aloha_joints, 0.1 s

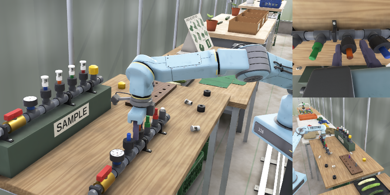R joints -22 69 -59 55 26 95 162, 740 11 84, 1 0 -100, 56 83 1, 42. Torso joints 511. Base. Camera 1078 882 571, -35 -86 -37, -93 36 5
[-0.377, 1.196, -1.025, 0.953, 0.448, 1.656, 2.826, 0.58, 0.511, 0.000, 0.000, 0.000]

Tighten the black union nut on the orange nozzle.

[-0.374, 1.192, -1.014, 0.953, 0.440, 1.650, 2.788, 0.58, 0.511, 0.000, 0.000, 0.000]
